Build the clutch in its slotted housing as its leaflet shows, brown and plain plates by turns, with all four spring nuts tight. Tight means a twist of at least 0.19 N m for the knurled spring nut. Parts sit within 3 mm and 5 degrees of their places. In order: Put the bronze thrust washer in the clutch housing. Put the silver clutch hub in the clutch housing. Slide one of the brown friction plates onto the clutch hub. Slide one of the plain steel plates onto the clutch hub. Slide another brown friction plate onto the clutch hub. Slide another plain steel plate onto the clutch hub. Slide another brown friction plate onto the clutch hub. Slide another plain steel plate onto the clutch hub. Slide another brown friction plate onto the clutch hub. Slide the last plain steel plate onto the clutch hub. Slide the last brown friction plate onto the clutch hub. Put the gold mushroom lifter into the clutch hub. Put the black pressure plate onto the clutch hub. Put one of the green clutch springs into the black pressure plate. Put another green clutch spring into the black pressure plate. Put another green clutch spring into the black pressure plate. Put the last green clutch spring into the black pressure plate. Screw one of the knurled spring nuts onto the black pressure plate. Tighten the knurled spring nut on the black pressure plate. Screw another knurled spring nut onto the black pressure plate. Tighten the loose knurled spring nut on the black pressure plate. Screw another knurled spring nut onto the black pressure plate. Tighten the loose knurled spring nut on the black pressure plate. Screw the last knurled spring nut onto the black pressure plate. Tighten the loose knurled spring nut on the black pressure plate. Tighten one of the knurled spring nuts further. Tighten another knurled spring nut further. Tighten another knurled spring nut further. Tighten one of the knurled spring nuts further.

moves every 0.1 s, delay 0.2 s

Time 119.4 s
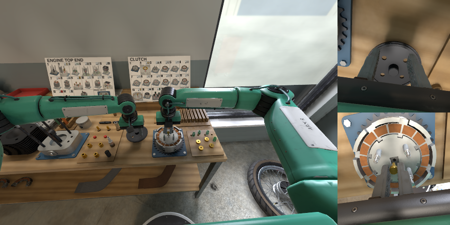C541 R499617344500600500600500505013e591557332 L455626346500600500401500490046e374550305

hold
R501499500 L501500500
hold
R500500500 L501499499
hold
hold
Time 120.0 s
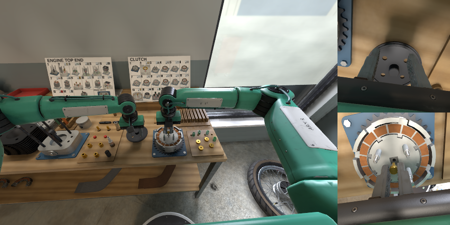C541 R499617345500600500600500505013e591557332 L455626346500600500401500490046e374550306

R501501499 L498499507500499500500
R501504499 L495499516500498500500
R501508500 L492500526500498500500e506501505
R501510500 L491501530500498500500e509500507
R501511499 L493509523501498500500
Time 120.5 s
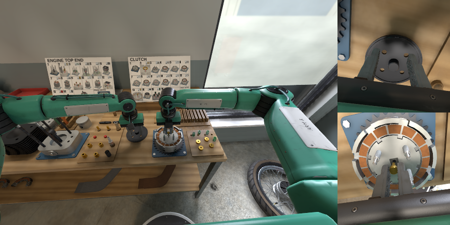C541 R499619345500600500600500505013e591559332 L453626353500600500401500487046e375550307

R501510499 L496517512
R500508499 L499521504
R500506499 L500520500
L500514499
L500507499
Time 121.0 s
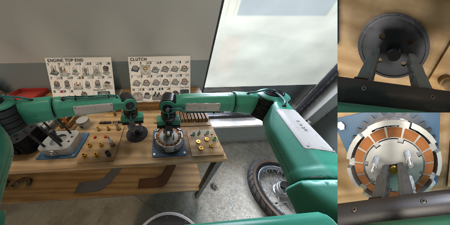C541 R499624345500600500600500505013e591561332 L451635360500600500401500486046e377555309

L501502499
hold
hold
L500499500500500500466
hold
hold
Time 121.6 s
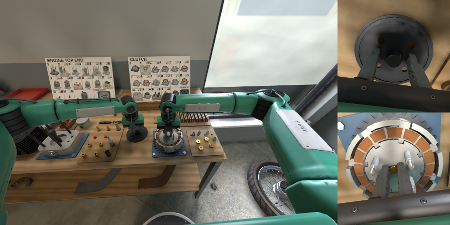C541 R499625345500600500600500505013e591561332 L451637360500600500401500486046e377556309

hold
hold
hold
R501499499500500500515
R501499499500500500511
hold
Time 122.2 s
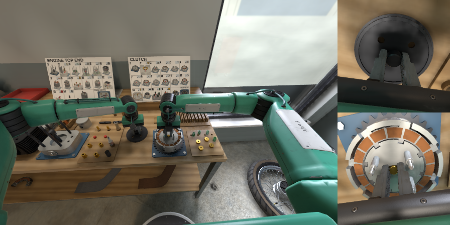C541 R499625345500600500600500505021e591561332 L451637360500600500401500486023e378556309

hold
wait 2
L501493499
L500483499
R500494499 L500471499e500485499
R500483499 L501462498
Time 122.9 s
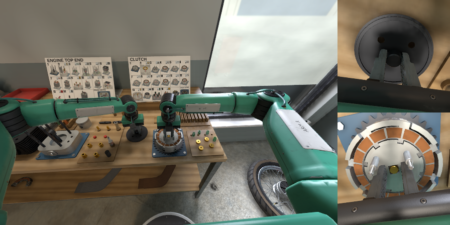C541 R499625345500600500600500505024e592561331 L451634360500600500401500486023e377555308

R504473498501500500504 L503457497
R510466498 L506457496
R523469499 L517462494500501501500
R540481499 L531471490500502501500e519484511
R551492500 L543483487500503500500e526488516
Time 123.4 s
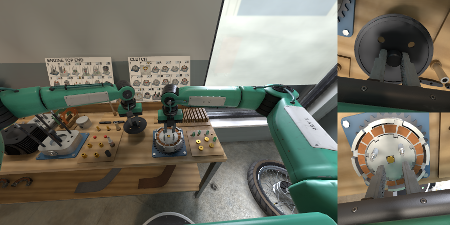C541 R506610345500600501600500505028e597555330 L457612359500600500401500487023e378545308

R554497499 L549492485500503500500e531494519
R553499499 L550497484500503500500e534499520
R553500499 L550499484e536499519
R553499499 L549499484500502499500e538500518
R553499498 L549499483500503499500e539499516
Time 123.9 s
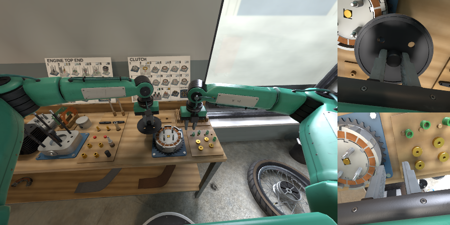C541 R532610345500600501600500505028e621555316 L480609351500600500400500491023e394541317

R552500498 L543501485
R552502499 L531503490500502500500
R544511499e527504469 L517503494
R529524499e515507481
R515529499e508510491
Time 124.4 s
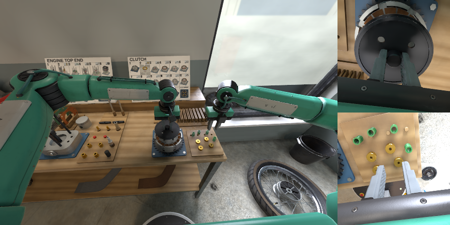C541 R559612345499600500600501505028e640556297 L499610345499600500400499495023e410540323

R505528500
R501519499
R500508498
hold
hold
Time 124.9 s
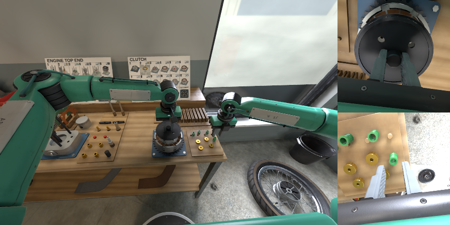C541 R564624345500600500600500505028e643560294 L499611345500600500400500495023e410541323

hold
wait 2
R497498499
L498499499
hold
hold
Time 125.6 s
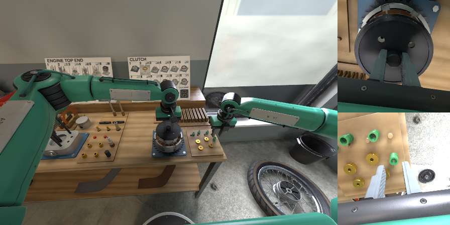C541 R563624345500600500600500505028e642560295 L499611345500600500400500495023e410541323

hold
R500505501 L499500499
R500510502 L499503499
R499514501 L499507499
R499516500 L499510499
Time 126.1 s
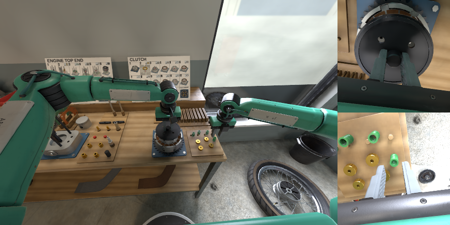C541 R564627346500600500600500505028e642561295 L499612345500600500400500495023e410541323

R500512500 L499511499
R500506499500501500479 L500511499
L500510498
L499510499
L499510499
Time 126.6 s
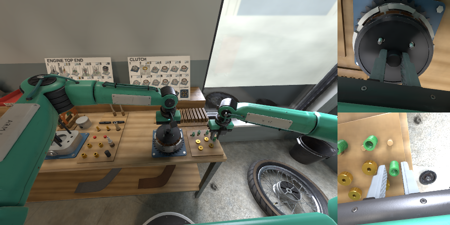C541 R564632346500600500600500504015e642563295 L499618345500600500400500495023e410545324

L499510499
L499508499
R499499499 L499504499
L499501499
hold
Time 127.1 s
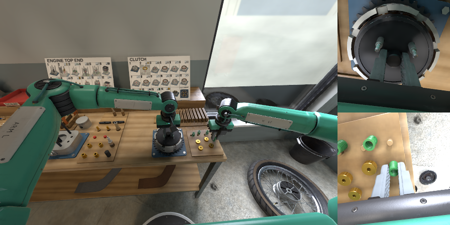C541 R564632346500600500600500504014e642563295 L499624345500600500400500495023e410548324

hold
hold
L499499499500500500515
L499499499500500500511
hold
hold
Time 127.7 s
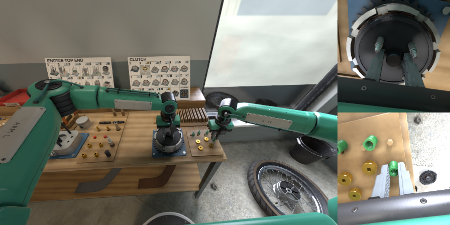C541 R564632346500600500600500504014e642564295 L499624345500600500400500495034e410548324

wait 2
R499492499
R499480499
R498466499 L499493499e502495500
R496455499 L499484498e501489499
R487453498 L498473498
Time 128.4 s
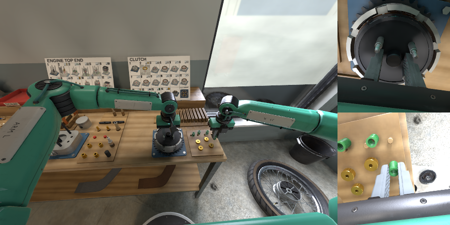C541 R563624346500600500600500504014e642561295 L499623345500600500400500495034e410547324

R473460496 L495464497
R460473495e476488528 L485463495500500500540
R451487494e469489533 L471469491500500500540
R447495494 L460476487500500500540e463487483
R447498494 L453482484500500500540e458490479
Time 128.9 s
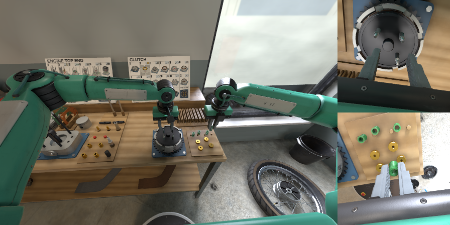C541 R547607344500600500600500504014e633553306 L493606343500600500400500495066e403538320

R447499494 L452486483500500500525e455494476
R448500493 L452488483e456498474
R448499494 L452487484e457499471
R448499494 L451488484e458500468
R448499494 L451488484
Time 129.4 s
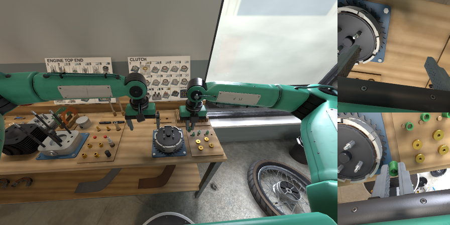C541 R519607341500600500600500504014e611551323 L467598335500600500400500495109e379535306

R448499494 L452487484
R455501494 L452487483
R468503495 L452487484
R483503497 L458488485e472504462
R494501499 L467491488e480502469
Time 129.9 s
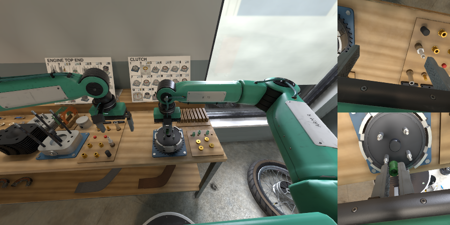C541 R494608338501600500600499504014e588551333 L439591326501600500400501495109e358537285

L479494492
hold
L499498499
hold
L501499499
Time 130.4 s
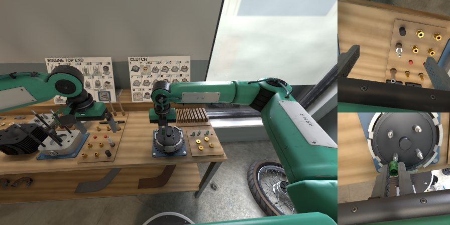C541 R493608339500600500600500504014e586551333 L431589324501600500400501495109e351538275

hold
hold
R503499499 L503499499
L504499499
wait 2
R501499498
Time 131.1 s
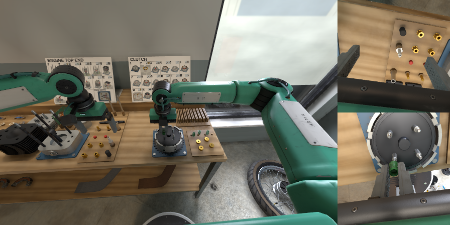C541 R493608339500600500600500504014e587551333 L431589324500600500400500495109e351538276

hold
R502502499
R502506500
R501511499
R501516499
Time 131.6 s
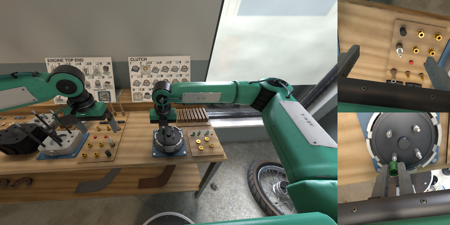C541 R494609338500600500600500504014e587552333 L431589324500600500400500495109e351538276

R501519499
R501518499
R501514499
R501509499
R501504499
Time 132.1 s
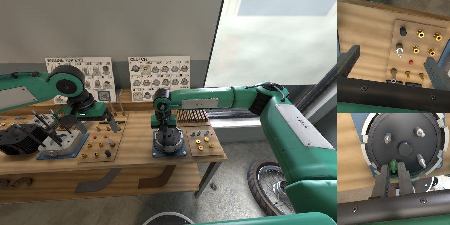C541 R494618338500600500600500504014e587557333 L431589324500600500400500495109e351538276

hold
hold
R501500499500500500514
R501500499500500500510
hold
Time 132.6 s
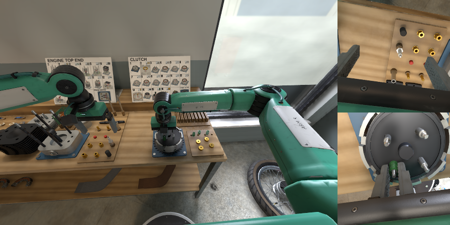C541 R494619338500600500600500504020e587558333 L431589324500600500400500495109e351538276

hold
hold
R501491499
R502481500500500500504
R512476504
R526477509
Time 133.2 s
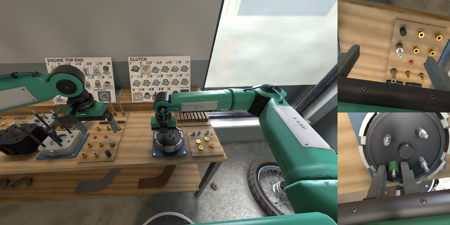C541 R494617338500600500600500504026e587556333 L431589324500600500400500495109e351538276

R540485513
R547494516
R549499517
R549500517
R549501517
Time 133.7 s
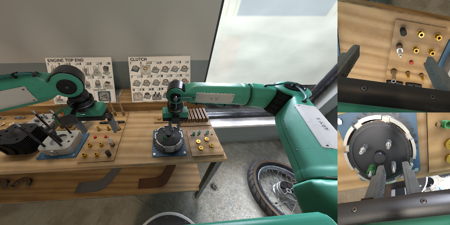C541 R511609345500600500600500504028e606554326 L431589324500600500400500495109e351538276

R547504517e533500480
R537515513e523504485
R523527508e514513491
R511531504
R504526501
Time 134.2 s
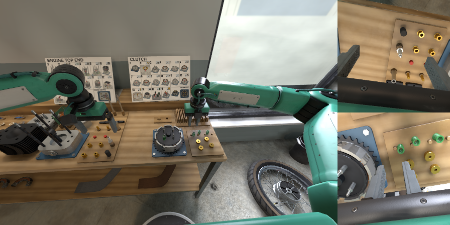C541 R534614354500600500600500504028e621556317 L431589324500600500400500495109e351538276

R500515499
R500505498
L500499499
hold
hold
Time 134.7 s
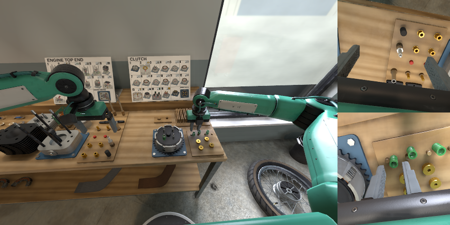C541 R536624355500600500600500504028e621560317 L431589324500600500400500495109e351538276

hold
hold
R499499500
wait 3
R500504498
R500510497
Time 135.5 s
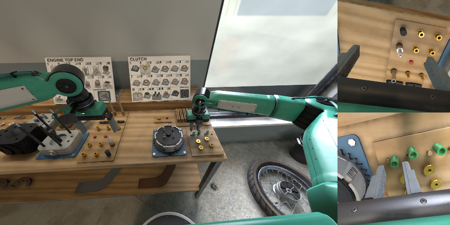C541 R536623355500600500600500504028e621560317 L431589324500600500400500495109e351538276

R500516497
R501517498
R501513499
R501506499
R500502499
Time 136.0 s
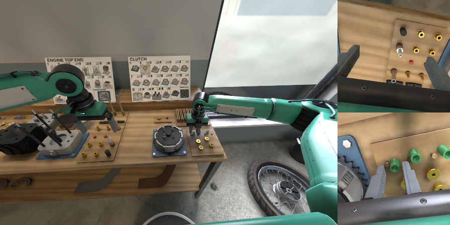C541 R536630354500600500600500504028e621563317 L431589324500600500400500495109e351538276

hold
hold
R501499499500500500479
hold
hold
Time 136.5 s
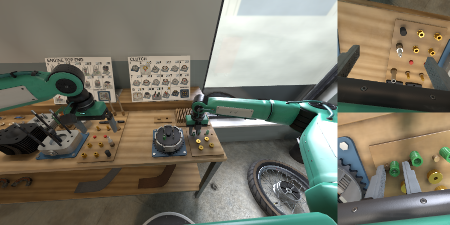C541 R536632354500600500600500504028e621564317 L431589324500600500400500495109e351538276

R500499499
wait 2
R500488499
R500475499
R499462499
R496455499
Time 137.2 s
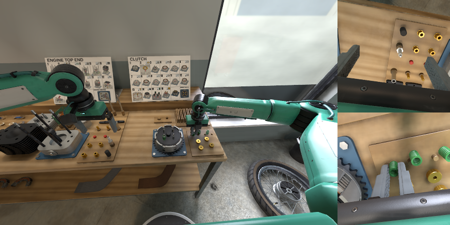C541 R536628354500600500600500504014e621562317 L431589324500600500400500495109e351538276

R486456498e488478508
R473463497
R462476496
R455489495
R451496496
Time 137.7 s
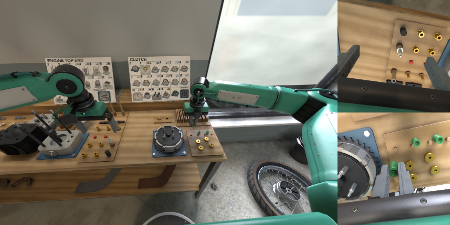C541 R527608354500600500600500504014e613553322 L431589324500600500400500495109e351538276

R451498495
R452500495
R454501495
R465503496e467500510
R479504497e481499505
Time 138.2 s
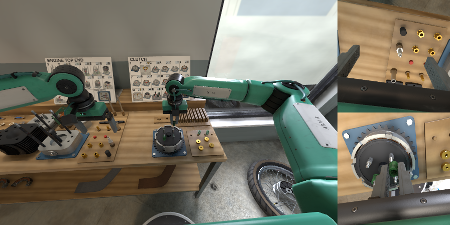C541 R501607351501600500600499504014e590552332 L431589324500600500400500495109e351538276

R491503498
hold
R501498499
hold
hold
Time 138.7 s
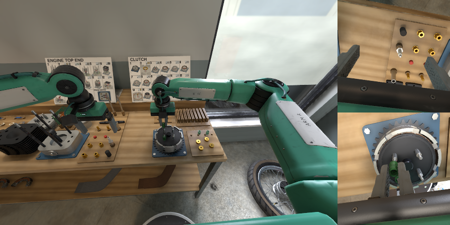C541 R493608350500600500600500504014e585552333 L431589324500600500400500495109e351538276

hold
hold
R502499499
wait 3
R502503499
R502507500
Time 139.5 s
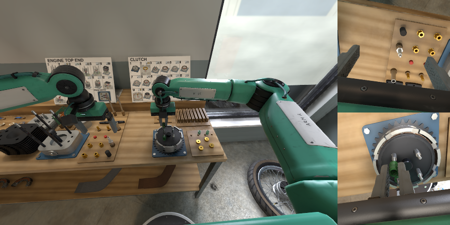C541 R493608350500600500600500504014e585552333 L431589324500600500400500495109e351538276

R502512500
R501517499
R501519499
R501517499
R501512499
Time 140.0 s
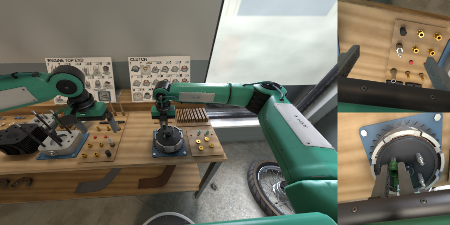C541 R493617351500600500600500504014e585556334 L431589324500600500400500495109e351538276

R501507499
R501503499
hold
hold
R501499499500500500514
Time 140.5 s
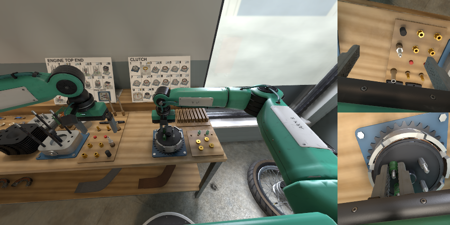C541 R493620351500600500600500504014e585558334 L431589324500600500400500495109e351538276

R501499499500500500510
hold
hold
R501498499
R501490499
R503481500500500500503
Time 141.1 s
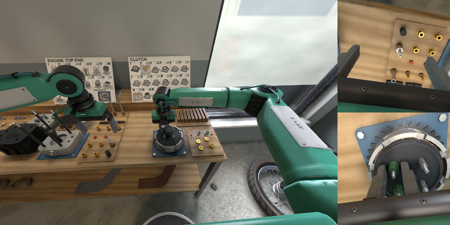C541 R493620351500600500600500504024e585558334 L431589324500600500400500495109e351538276

R514476501
R527477502
R540486504
R547494506
R550499506
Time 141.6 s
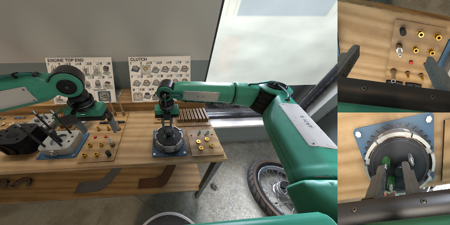C541 R504610352500600500600500504027e595553331 L431589324500600500400500495109e352538276

R550499505
R549499505
R549500505
R549503505e535500477
R546508505
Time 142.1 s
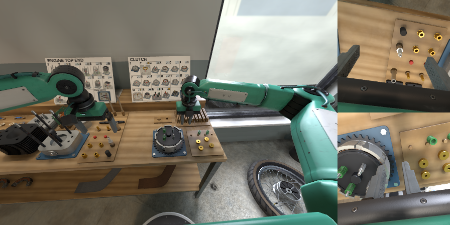C541 R527610355500600500600500504027e617554320 L431589324500600500400500495109e351538276

R533519503
R518529501
R507529501500499500500
R502523500
R500512499
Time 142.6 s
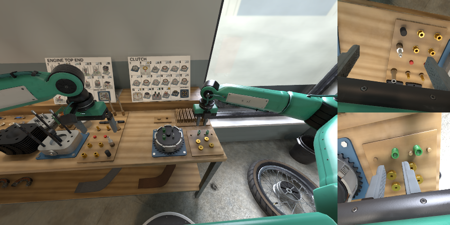C541 R545620357500600500600500505027e627559312 L431589324500600500400500495109e351538276

hold
hold
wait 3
R499499499
hold
hold
